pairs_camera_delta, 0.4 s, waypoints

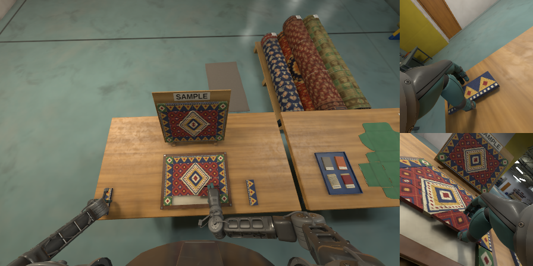R 65 361 821, 1 15 99, -4 -99 15, 45, tips 15 17 124, 24 76 125, 7 76 125, -10 42 56. L -584 419 814, 0 36 93, 100 -4 1, 55, tips 15 -12 125, 24 -82 125, 6 -82 125, -10 -40 66. Base. Head 0 69. Camera 1736, 0 -36 -93

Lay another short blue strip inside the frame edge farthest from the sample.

R: position x=+1 y=+0 z=+11 rotation rx=+0.0 ry=+0.0 rz=+0.1 grip=-15 thumb thumb_x=+1 thumb_y=+13 thumb_z=-2 index index_x=-1 index_y=-7 index_z=-1 middle middle_x=+0 middle_y=-7 middle_z=-2 ring ring_x=+0 ring_y=-1 ring_z=+0 | L: position x=-1 y=+2 z=+7 rotation rx=+0.0 ry=-0.5 rz=+0.2 grip=-1 index index_x=+0 index_y=+0 index_z=+0 middle middle_x=+0 middle_y=+0 middle_z=+0 ring ring_x=+0 ring_y=+0 ring_z=+0 | base forward=+0 left=+0 turn_left=+0.0
